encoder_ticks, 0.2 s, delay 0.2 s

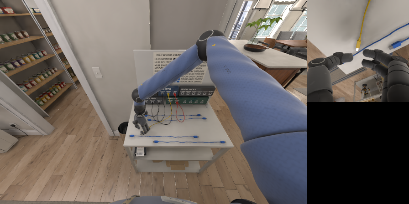R joints 103 4 -129 106 -47 6 -44, 612 103 68, -7 4 -100, -61 -79 1, 22, tips 0 -23 158, 15 22 160, -15 21 160. Torso joints 852. Base. Head 0 42. Camera 142 -2 814, 74 0 -67, 0 -100 0
3216,2094,583,3259,1508,2112,1553,22,0,-23,158,15,22,160,-15,21,160,852,0,0,2048,2048,2527

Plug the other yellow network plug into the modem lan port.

3211,2093,582,3259,1508,2105,1546,22,0,-23,158,15,22,160,-15,21,160,852,0,0,2048,2049,2526
